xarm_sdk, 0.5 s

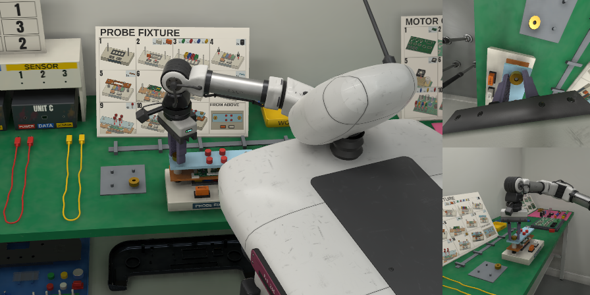R 725 101 110, 0 0 -100, 98 18 0, 26. Camera -642 568 1205, 74 -32 -60, -37 -93 3
arm.set_servo_cartesian([724.9, 101.3, 110.3, -179.7, 0.0, 100.7])
arm.set_gripper_position(203)

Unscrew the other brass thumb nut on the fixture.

arm.set_servo_cartesian([724.8, 101.3, 110.3, -179.7, 0.1, 118.1])
arm.set_gripper_position(181)
